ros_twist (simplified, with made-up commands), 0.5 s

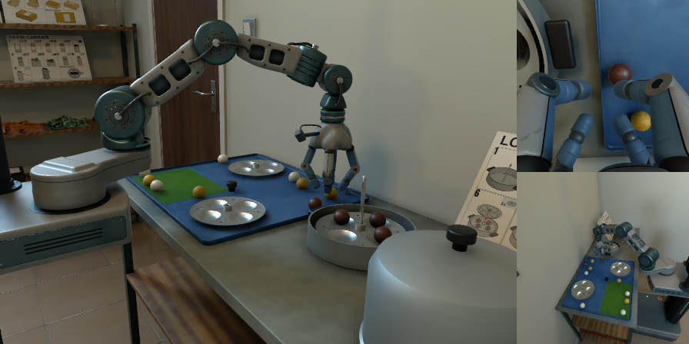R 643 -161 903, 1 0 -100, 75 66 0, 44, tips 0 -31 157, 31 0 158, 0 32 157, -31 0 158. Base. Camera -79 -905 1243, 54 79 -29, 83 -56 1

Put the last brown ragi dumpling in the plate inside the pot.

twist: {linear: {x: -0.030, y: 0.047, z: -0.006}, angular: {x: 0.00, y: 0.00, z: 0.01}}
gripper: {position: 0.044}
thumb: {thumb_x: 0.000, thumb_y: 0.000, thumb_z: 0.000}
index: {index_x: 0.000, index_y: 0.000, index_z: 0.000}
middle: {middle_x: 0.000, middle_y: 0.000, middle_z: 0.000}
ring: {ring_x: 0.000, ring_y: 0.000, ring_z: 0.000}
cmd_vel: {linear: {x: 0.000, y: 0.000}, angular: {z: 0.000}}
